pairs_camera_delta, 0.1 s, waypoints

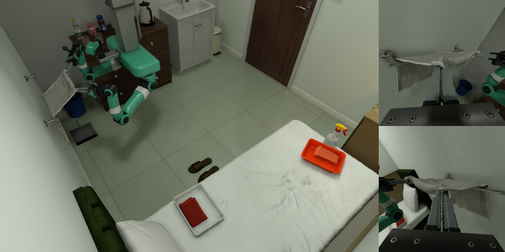R -832 -365 1634, -6 84 -54, -89 19 41, 3. L -692 -221 1500, -95 -5 31, 15 -94 30, 3. Base. Camera 2087, -2 -67 -74

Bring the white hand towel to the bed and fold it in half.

R: position x=+0 y=-1 z=+2 rotation rx=+0.1 ry=-0.4 rz=+0.4 grip=-3 | L: position x=+0 y=-1 z=+1 rotation rx=-0.4 ry=+0.1 rz=-0.1 grip=-3 | base forward=-86 left=+0 turn_left=-0.1
